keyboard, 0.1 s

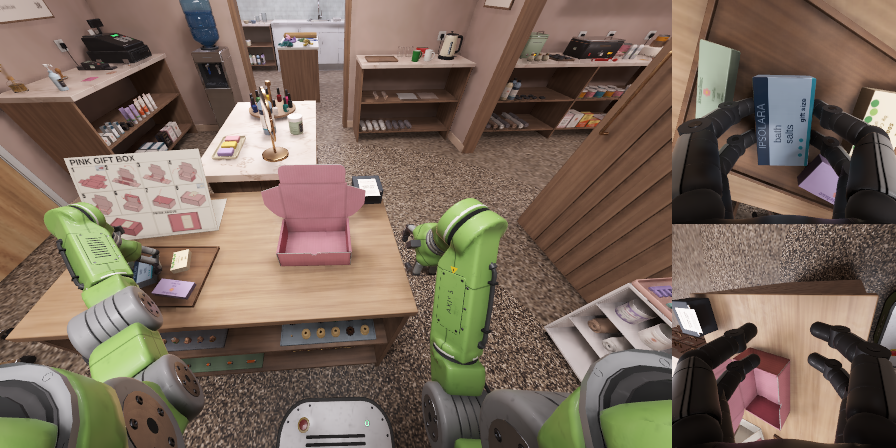R 206 480 351, -1 88 47, 3 47 -88, 52, tips 19 -34 147, 18 34 146, -18 34 146, -18 -35 147. L -612 625 382, -5 99 9, 90 0 44, 49, tips 19 32 146, 18 -33 146, -18 -33 146, -18 32 146. Base. Camera 654, 0 73 69, 100 0 0

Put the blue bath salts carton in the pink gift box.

R> x1 L> r4 x15
